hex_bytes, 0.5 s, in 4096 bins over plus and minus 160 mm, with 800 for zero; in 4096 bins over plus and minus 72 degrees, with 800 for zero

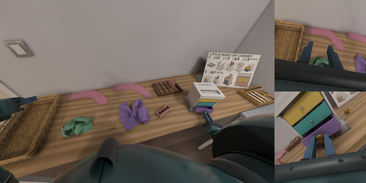R 470 548 340, 5 0 100, 92 40 -5, 20. L -456 286 247, -13 55 82, 99 0 16, 38. Base. Head -15 44. Camera 588, 0 69 72, 100 0 0

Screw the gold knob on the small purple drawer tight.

8028047FB8007FE96BAE6800800800800800800A83800800800800800
